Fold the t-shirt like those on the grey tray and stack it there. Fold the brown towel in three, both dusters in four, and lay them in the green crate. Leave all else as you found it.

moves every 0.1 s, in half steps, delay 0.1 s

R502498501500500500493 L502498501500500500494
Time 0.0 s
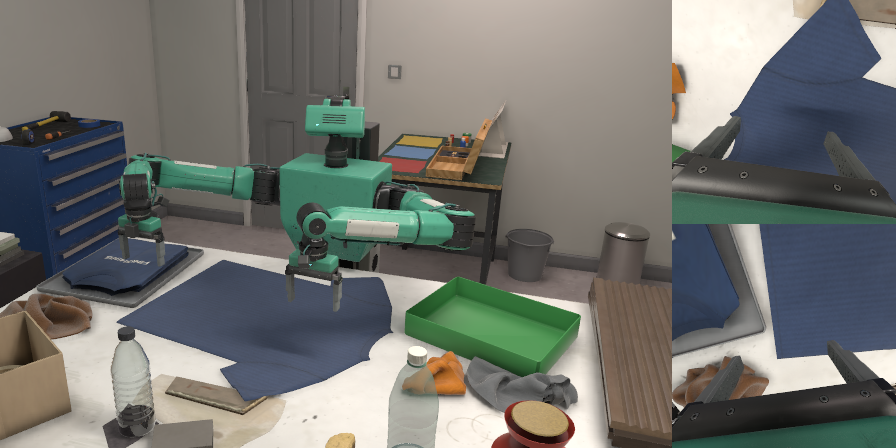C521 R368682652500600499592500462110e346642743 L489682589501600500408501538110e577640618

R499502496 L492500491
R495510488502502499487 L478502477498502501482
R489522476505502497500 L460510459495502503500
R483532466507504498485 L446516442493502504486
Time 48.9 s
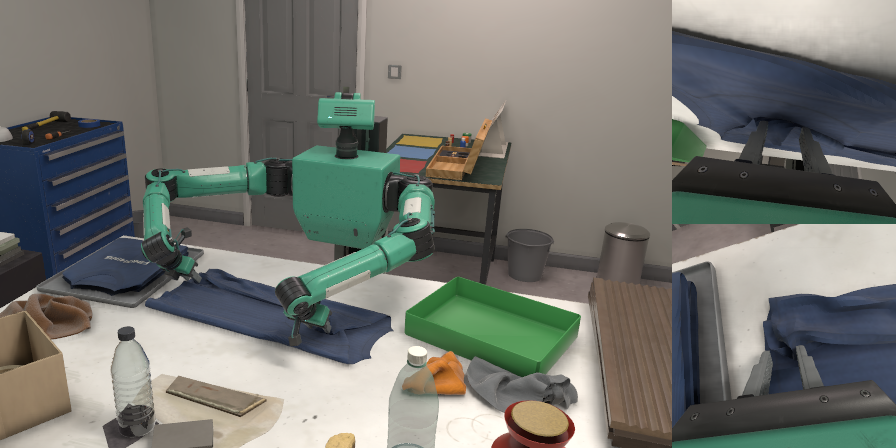C521 R391717695529576559590499456035e356657754 L493716620529575560410500543047e554656637

R492492479493498504504 L492492479490500505504
R494488479488500507500 L493488481486500506500
R494484484483502509504 L494482486483500507503
R498474487481500509500e498478512 L497472489481500509500
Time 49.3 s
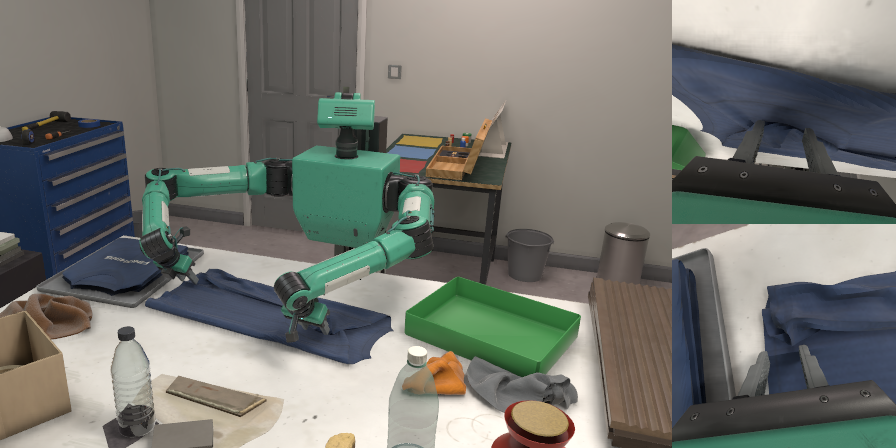C521 R389715691525582551590500456043e356656754 L490714616525581552410500543054e555653637

R502466488478500510504 L497466489478500510504e523472501
R505464491478500510500e495484517 L499466496480500511500
R507466498478500510504e495490524 L499464502478500510504
R512476510480500511500 L500472515478500510500
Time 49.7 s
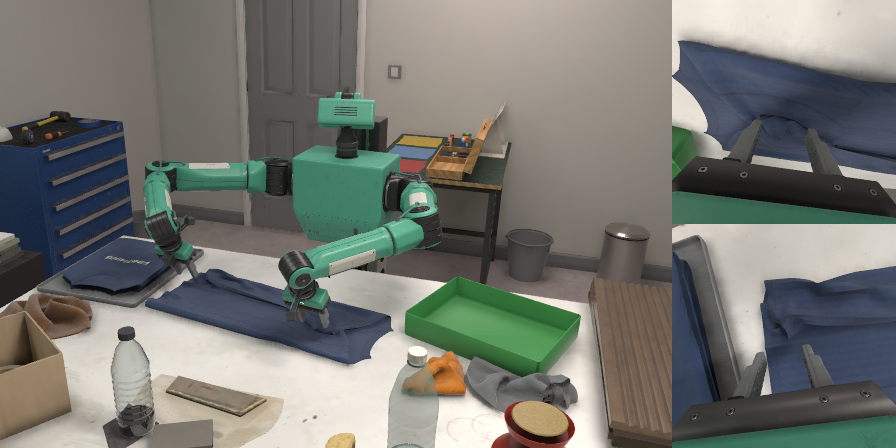C521 R389708689518591537590500457051e355651759 L490707614518591538410500543062e562645637

R518472516478500510503 L501472525480500511503
R522472525478500510500 L502470536480498511500
R522478530483500509500 L504476543483498509500e539474503
R520484525488500507500 L504484537488500507500e526478504
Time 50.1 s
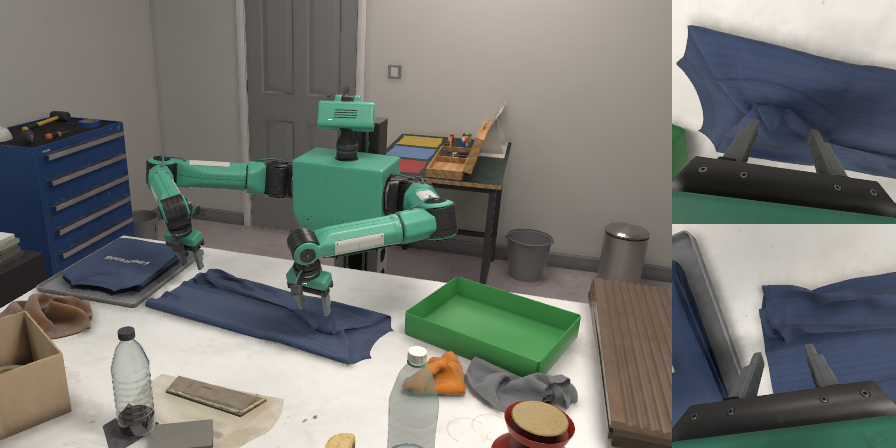C521 R393703694511597523590500457054e353649769 L490701622511596524410500543065e572640638

R518488518491500503500 L503490526490500505500
R509494511 L502496515
hold
hold
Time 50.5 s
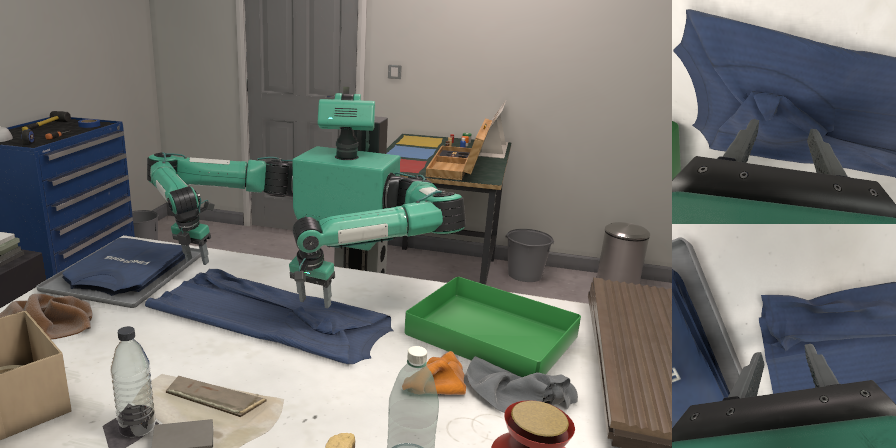C521 R395701696509598518590500457054e353648772 L490700625509598519410500543065e575637638

hold
R511500512498500501500 L503500509498500501500
R522500525495500503500 L506502521495500503500
R532504541495500503500 L511506533495500503500
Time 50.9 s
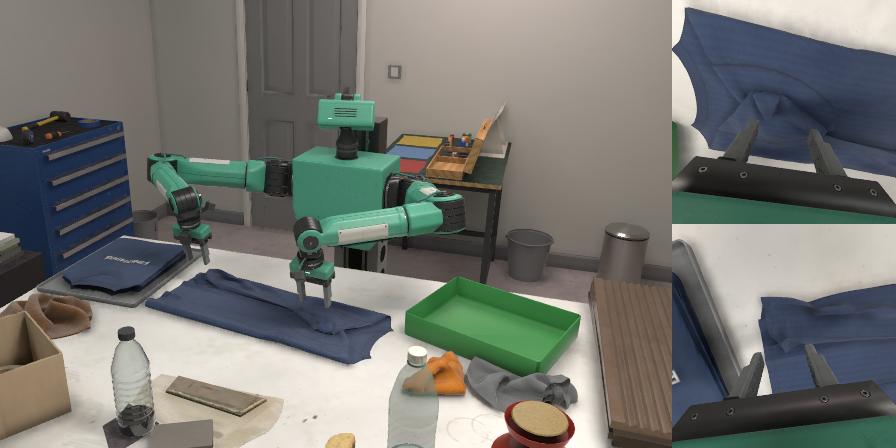C521 R397702698508598517590500457054e353649774 L490700627508598518410500543065e576637638

R538508549493500504500 L513510539493500504500
R536514553493500504500 L515516542491500503500
R536518553493500504500 L516520544493500504500
R534522554493500502500 L520524544495500503500
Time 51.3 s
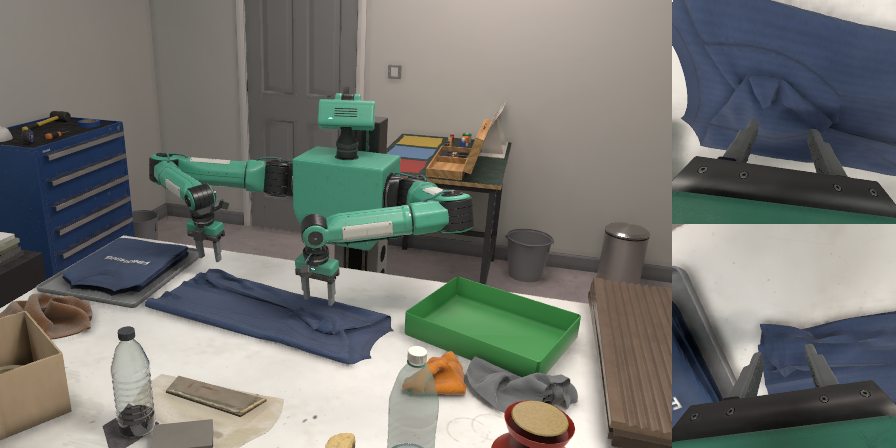C521 R405705709505599511590500457054e352651782 L493704636505599512410500543065e582637639

R531524555496500501500 L526528545498500501500e522504502
R529532555 L529536544498500501500
R525538547 L528540540
R513538525 L517540520
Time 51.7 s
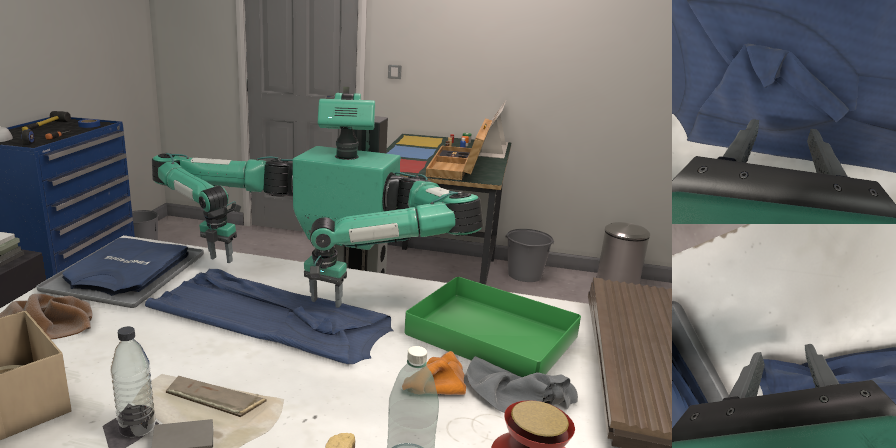C521 R411713722505599509590499457054e352654790 L499713646505599510410500543065e588639640

R503532503 L504534499
R495526488 L495526488
R493516481 L490518484
R494506486 L491508487
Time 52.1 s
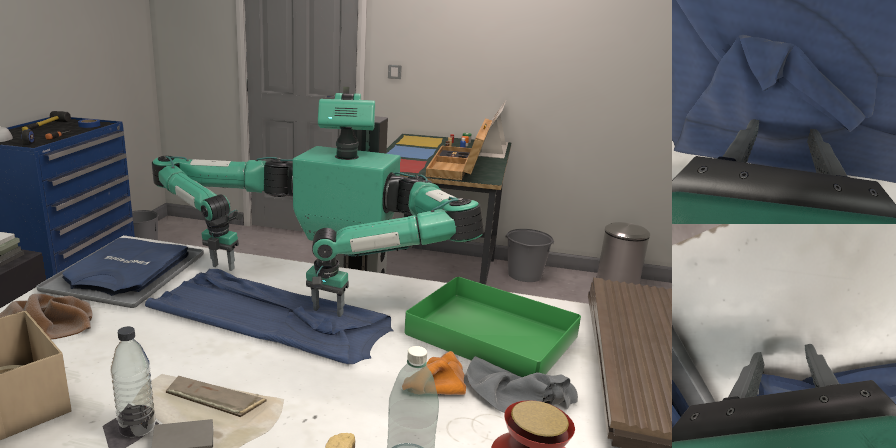C521 R410718719505599509590499457054e352656789 L498718644505599510410500543065e586643639

R495500488 L495500490
R494498486 L493498488
R493498483 L491498483
R491498481e501490482 L489498480
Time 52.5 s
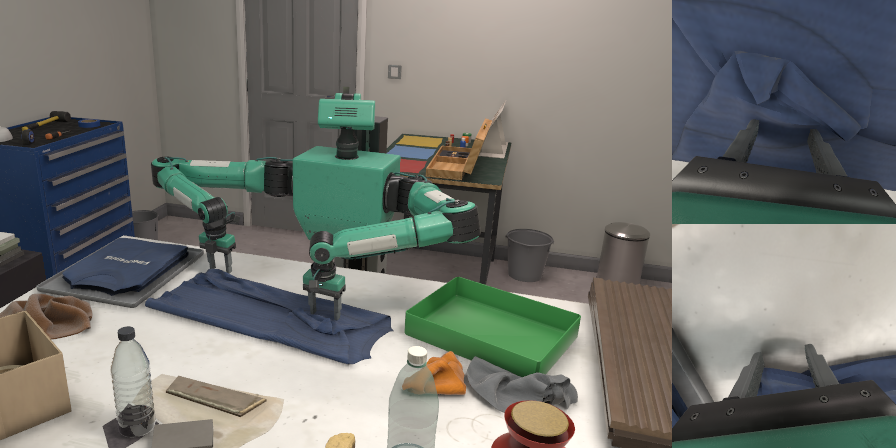C521 R408719716505599509590499457054e352656787 L496718640505599510410500543065e584644638

R490498478e497490482 L487498480e480498498
R490496478 L487498480
R492498479 L487498480
R490500478 L487500481
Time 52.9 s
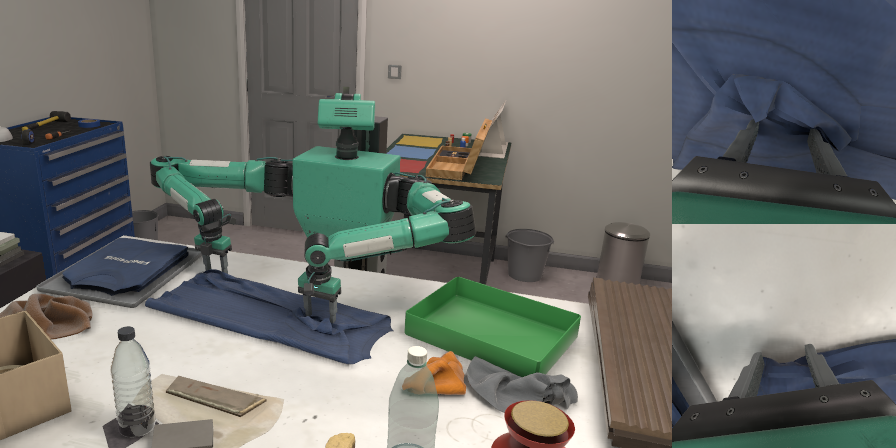C521 R406719711505599509590499457054e352654783 L492718636505599510410500543065e581643638

R490498478 L487498481
R490498478 L489498480
R492498479 L489498480
R490498478 L487498480
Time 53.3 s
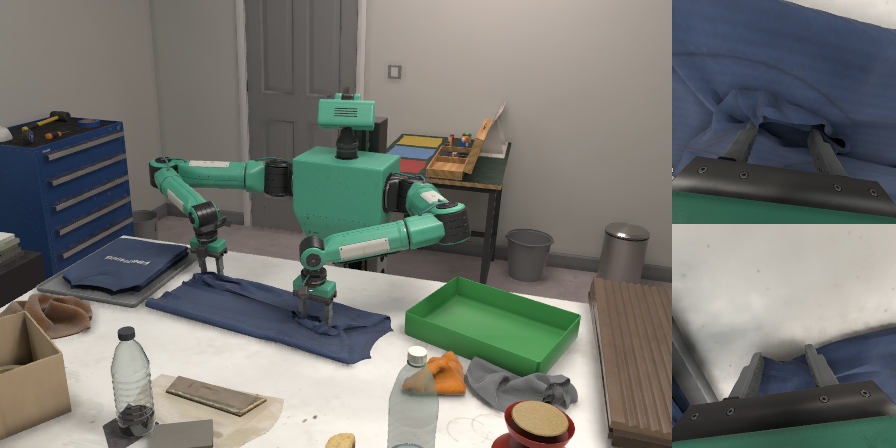C521 R403719706505599509590499457054e352654780 L489718631505599510410500543065e577644637

R490498478 L487498480
R490498478 L489500480
R489498480499500502500 L489500482
R489498480 L487498480
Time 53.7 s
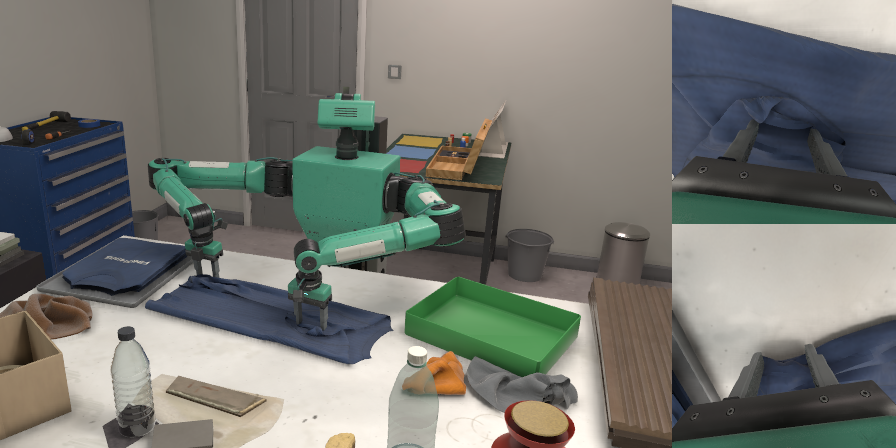C521 R401719701505599509590500457054e352654777 L486719626505599510410500543065e574645637

R490498478 L485498479
R488498478 L485498479
R488498478 L487498480
R490498478 L487498480
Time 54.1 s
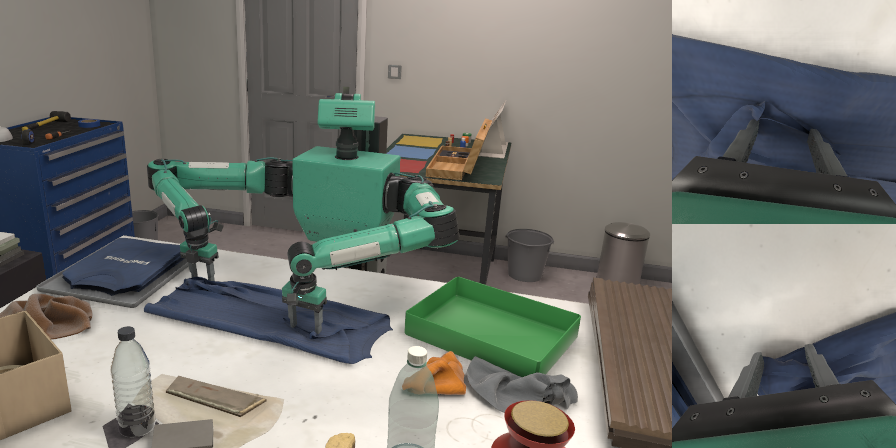C521 R398719696505599509590500457054e352654773 L483718621505599510410500543065e570646637

R492498479 L489498480
R492498479 L489498482
R489498480e504492480 L489500480
R491498481 L492500479e481502501
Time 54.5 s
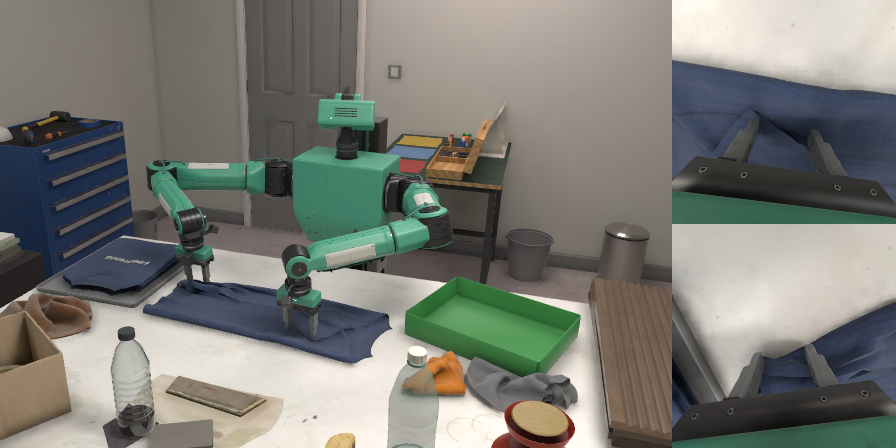C521 R395719690505599509590500457054e353654770 L479719616505599510410500543065e566647637

R494496479 L492498479e481500501
R494494479 L492492479e481500501
R493492481498500501500 L492492477499500502497e481502501
R493484481 L492484477
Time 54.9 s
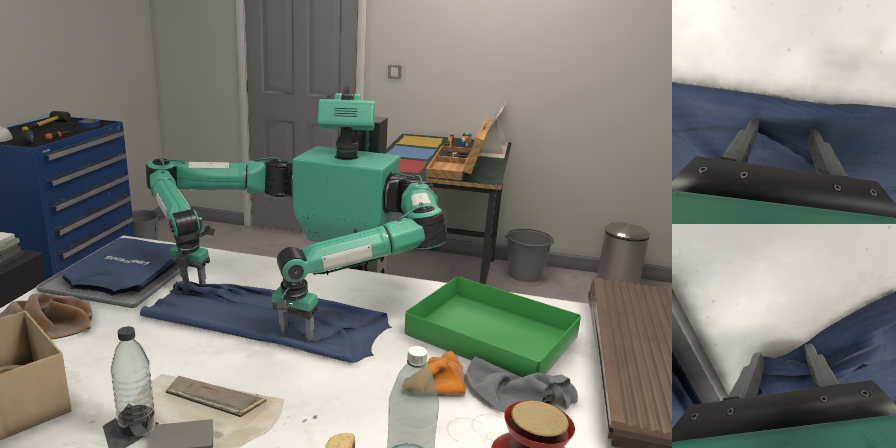C521 R393718686504600509590500457054e353652766 L478718611504599510410500543062e562647637

R495480482498500501497 L493480481498500501500
R498478487498502501496 L496478486496498501500
R500476492498504501500 L501478490496496501495
R506472493495508503500 L506476493496492501500
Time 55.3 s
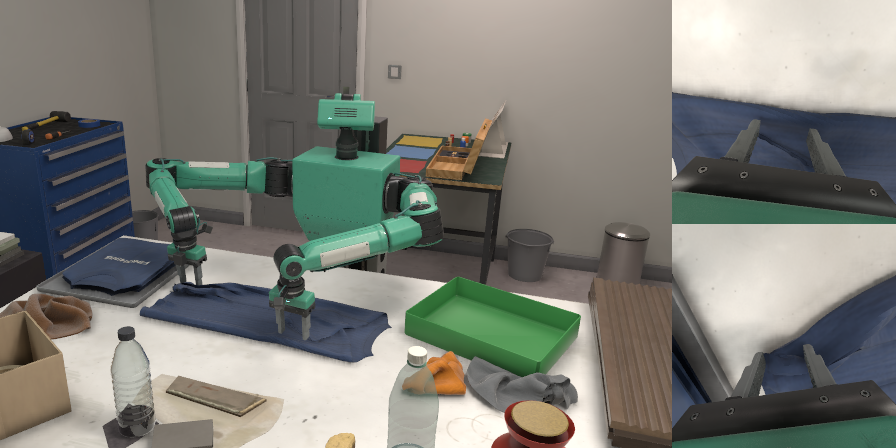C521 R392714683504600507590500456050e354651765 L476714608504600508409500542057e561645637

R512470493495510503497 L510474495495490503496
R517468493497510503500 L512474493495490503500
R522466490497510503500 L515472492495490503496
R526462489495510503500 L519468491496490501500
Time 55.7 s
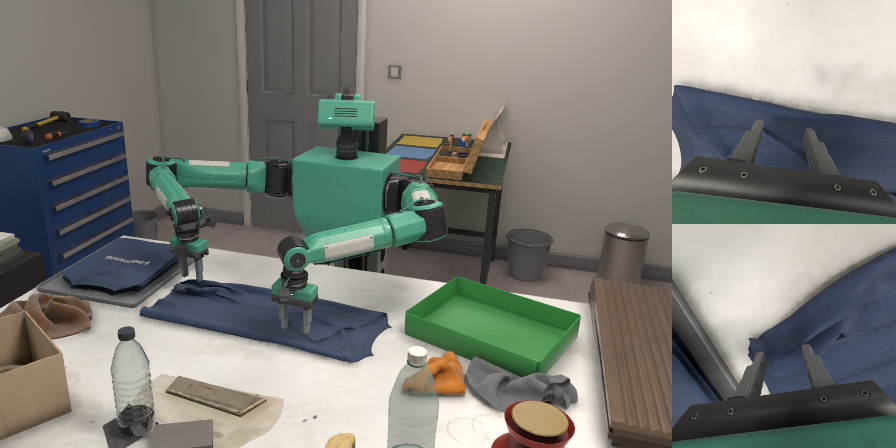C521 R396706680502600503585500448047e354649763 L479707606501600504406500534049e564642637

R528460490495510503500 L521468492496490501500
R526462491497508503500 L521470494498492501500
R524466490498506501497 L518472495498494501496
R519474493498506501500 L514478496498494501500
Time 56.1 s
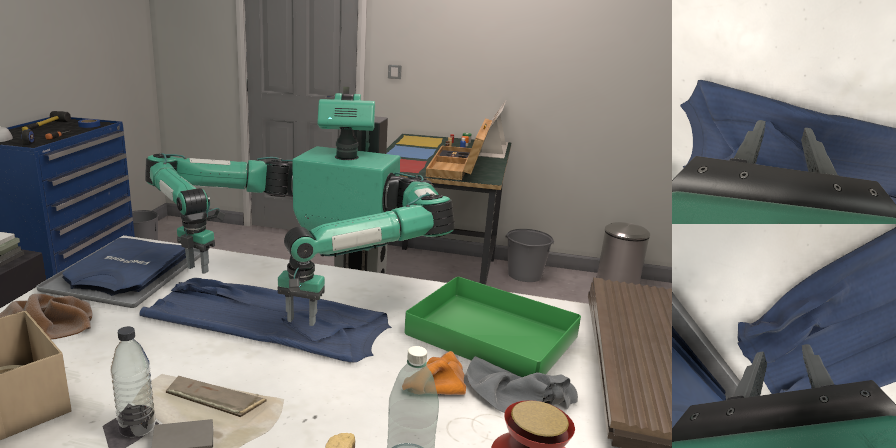C521 R401699678501600501582500443044e355645760 L482702604501600502404500529045e569638638

R514482496498504501500 L511484497498496501500
R509490498
hold
hold
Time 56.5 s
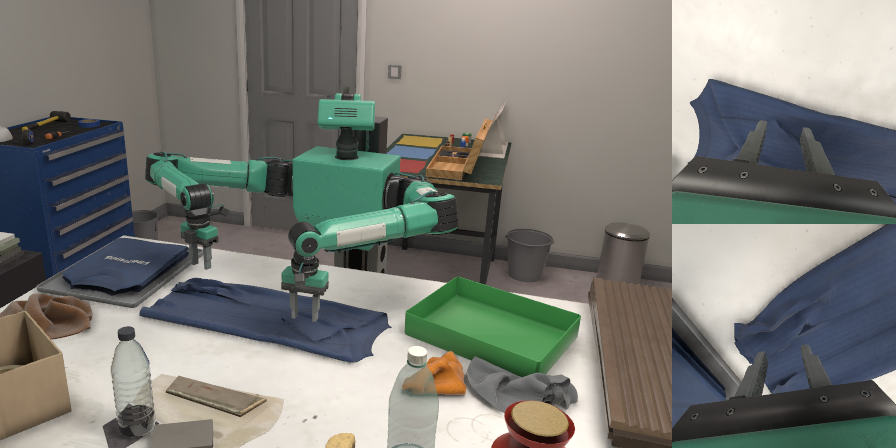C521 R402697677500600500581500442044e356644759 L483700604500600501404500527045e570637638

R496500513500492500500
R490504526500482500504
R483516535500476500500
R483528537500470500504
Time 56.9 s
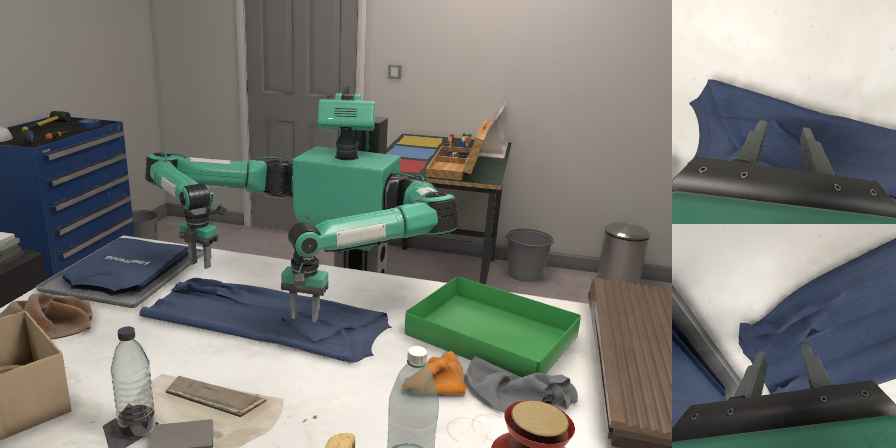C521 R399700683500600500589500454049e354646764 L483700604500600501404500527045e570637638

R484538533500468500500 L502498501
R488546528500470500500
R492552520500476500500
R493554515500484500500
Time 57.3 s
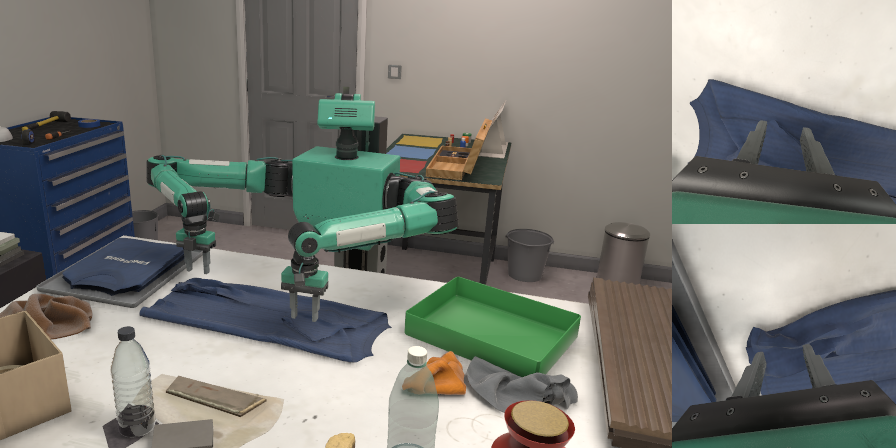C521 R397709688500600500596500472049e353651771 L483700604500600501404500527045e570637638

R497548510
R498538506e501506498
R501522504
hold
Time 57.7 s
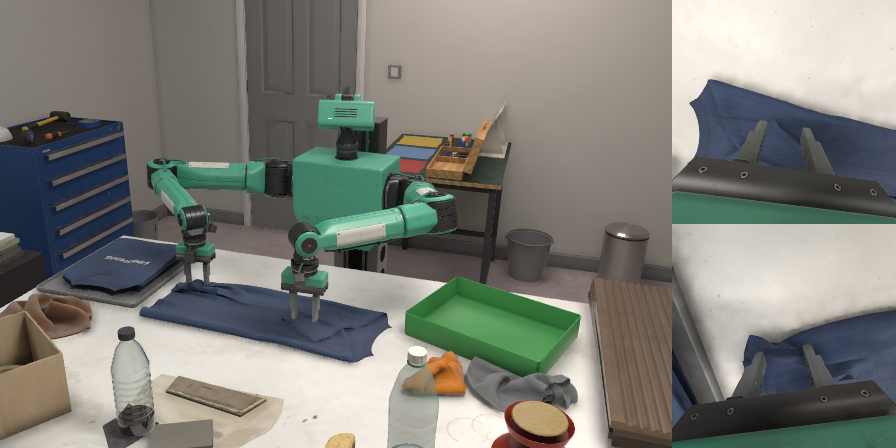C521 R396718689500600500597500475049e353653772 L483700603500600501404500527045e570638638

hold
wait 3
R502500501
R502502501
hold
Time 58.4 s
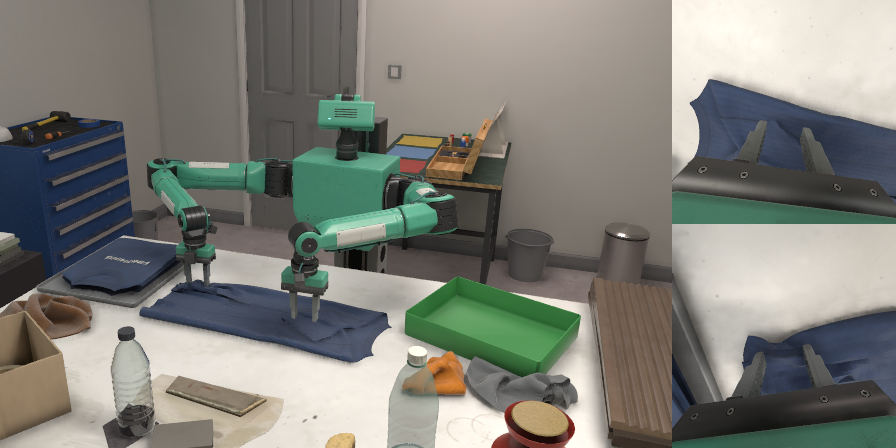C521 R396718689500600500597500475049e353653772 L483700604500600501404500527045e570638638

R502502501
hold
R501502502
hold
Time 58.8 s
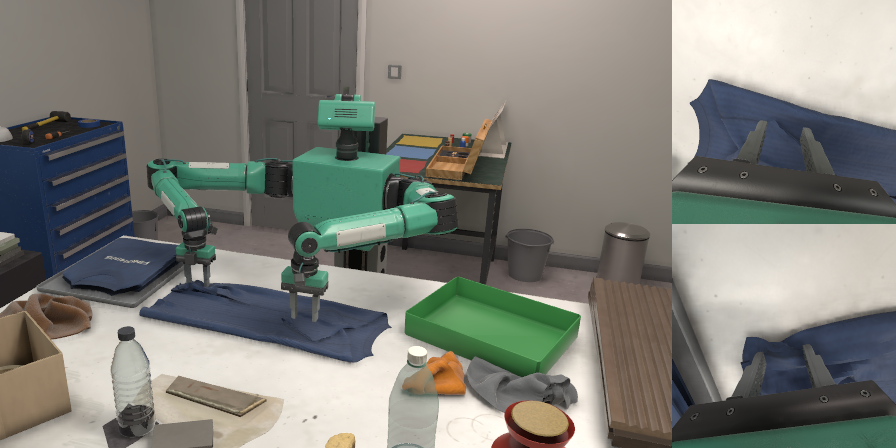C521 R396719689500600500597500475049e353654772 L483700604500600501404500527045e570638638

R503500505
R505500510500502500500
R507502517500504500500
R508500521500506500500
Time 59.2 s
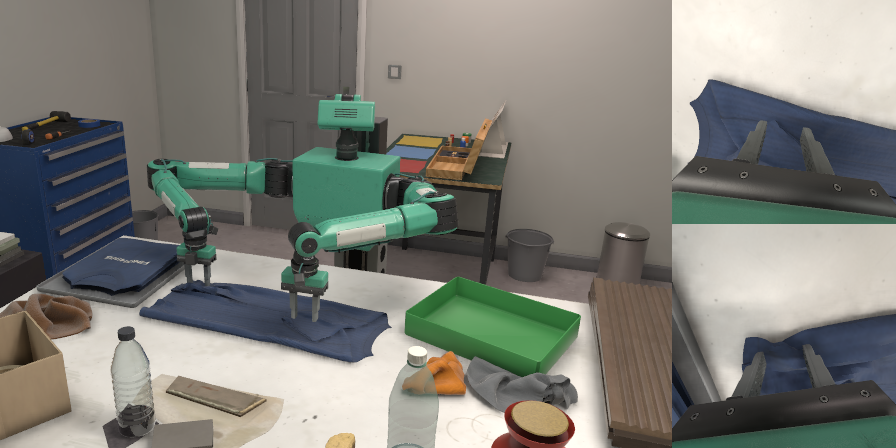C521 R397719692500600500596500473049e352654773 L483700603500600501404500527045e570638638

R508500523500506500500
R508500523500506500500
R509500526500506500500
R511500526500506500500
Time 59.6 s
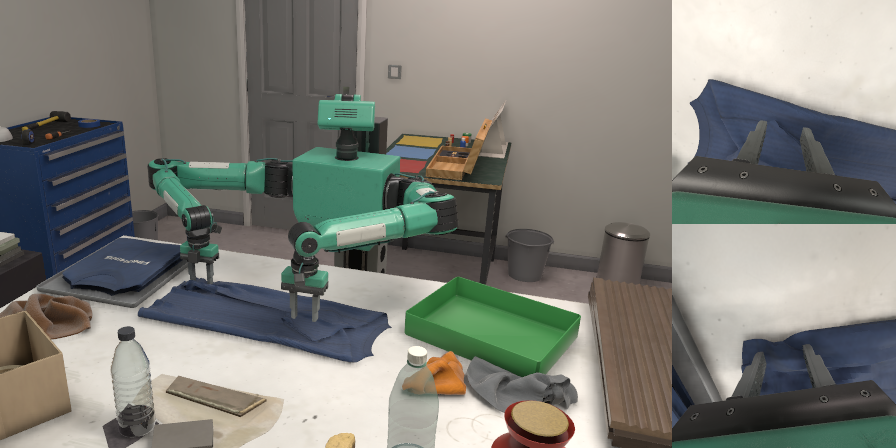C521 R398720697500600499595500469049e352655778 L483700604500600501404500527045e570638638

R509502526500506500500
R509502526500506500500
R509502526500504500500
R509500526502506501500
